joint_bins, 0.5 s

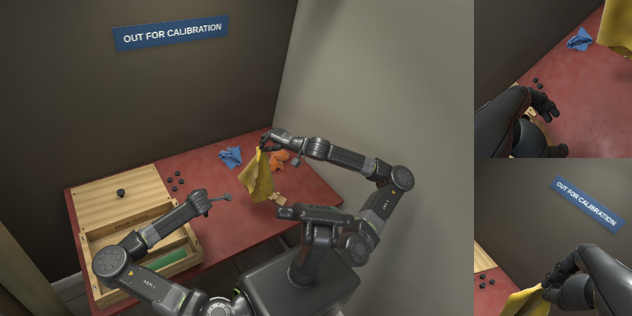R joints 122 72 -97 123 68 -42 43, 487 -211 1243, 52 24 -82, 74 34 57, 0, tips 15 38 126, 24 51 126, 6 52 126, -10 43 56, -22 42 51. L joints 87 38 -83 117 57 -73 68, 459 48 1033, 0 -13 -99, -96 28 -3, 40, tips 15 -20 125, 24 -75 126, 7 -74 125, -10 -41 66, -21 -40 59. Torso joints 326. Base. Camera -194 369 2026, 60 -40 -69, -49 -87 9

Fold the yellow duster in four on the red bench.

131 126 131 124 135 125 123 0 128 128 128 128 128 128 128 128 128 128 128 128 128 128 128 111 121 145 134 106 137 187 117 128 128 128 128 128 128 128 128 128 128 128 128 128 128 128 128 128 128 128
